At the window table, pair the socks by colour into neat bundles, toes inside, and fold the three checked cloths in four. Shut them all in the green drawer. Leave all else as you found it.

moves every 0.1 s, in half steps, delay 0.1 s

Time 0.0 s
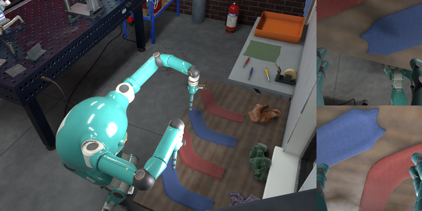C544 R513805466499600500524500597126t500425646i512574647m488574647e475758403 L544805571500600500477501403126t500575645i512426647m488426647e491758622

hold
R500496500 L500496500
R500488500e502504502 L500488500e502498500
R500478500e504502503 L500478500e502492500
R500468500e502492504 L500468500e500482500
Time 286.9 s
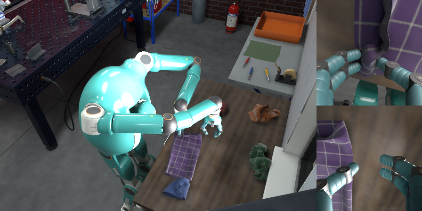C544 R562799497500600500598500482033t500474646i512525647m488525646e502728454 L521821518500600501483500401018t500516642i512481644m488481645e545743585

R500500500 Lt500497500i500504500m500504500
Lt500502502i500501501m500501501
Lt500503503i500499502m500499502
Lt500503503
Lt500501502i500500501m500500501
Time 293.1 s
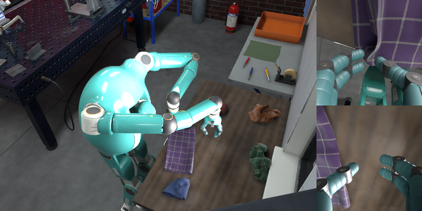C544 R562799497501600500598500482033t500474646i512525647m488525646e502728454 L511816527500600500483500401018t500518646i512483647m488484647e543740593

L503500505t500505500i500495500m500494500
L503500505t500503500m500496500
L503498505t500505500i500494500m500495500
L502498504i500496500
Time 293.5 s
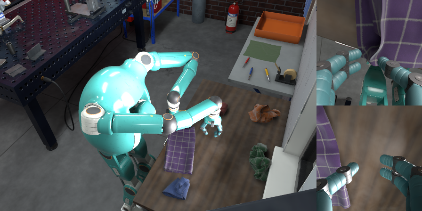C544 R562799497501600500598500482033t500474646i512525647m488525646e502728454 L512816529500600500483500401027t500522646i512479647m488478647e543740594

L502500504t500506500i500494500m500495500
L503498505t500503500i500497500
L505488502t500503500i500497500m500496500
L512478497t500502500i500498500
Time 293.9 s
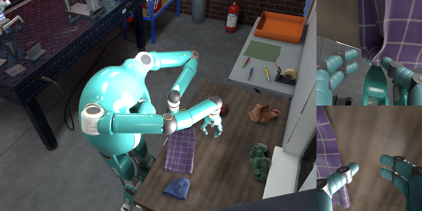C544 R562799497500600500598500482033t500474646i512525647m488525646e502728454 L512815530500600501483500401037t500528645i512473647m488474647e542739596

L513476496
L513474496t500502500i500498500m500499500
L513474494t500501500
L513474494t500501500m500499500e505472497
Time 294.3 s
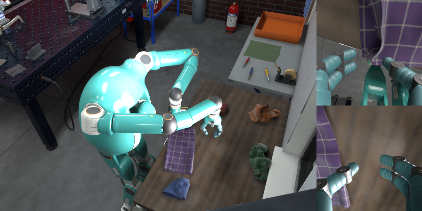C544 R562799497501600500598500482033t500474646i512525647m488525646e502728454 L515810529500600500483500401041t500530646i512472647m488471647e543734596

L515474495e506472499
L515474495
L511480495
L507484497
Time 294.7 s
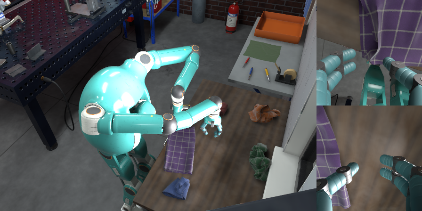C544 R562799497500600500598500482033t500474646i512525647m488525646e502728454 L518805528499600500483500401043t500530646i512471647m488471647e544729596

L504492498
hold
L500500500
hold
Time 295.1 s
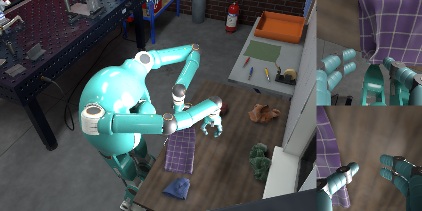C544 R562799497501600500598500482033t500474646i512525647m488525646e502728454 L519802527500600500483500401043t500531646i512471647m488471647e544728596

hold
B494504500
B485512500
B475520499
B467527499
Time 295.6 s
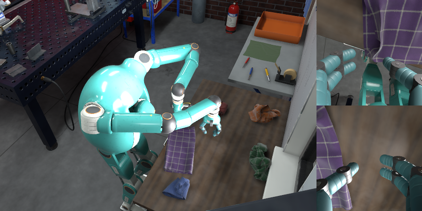C544 R560799500500600501598500482033t500474646i512525647m488525646e500728457 L517802531499600501483501401043t500531646i512471647m488471647e543728599

B463530499
B462530499
B466527499
B473522499
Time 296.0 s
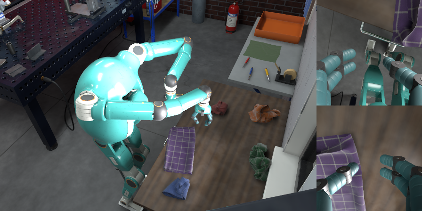C544 R551799519501600500598500482033t500474646i512525647m488525646e492728474 L507802550500600500483500401043t500531646i512471647m488471647e534728616

B482514499
B492506500
hold
L502500495500502500500
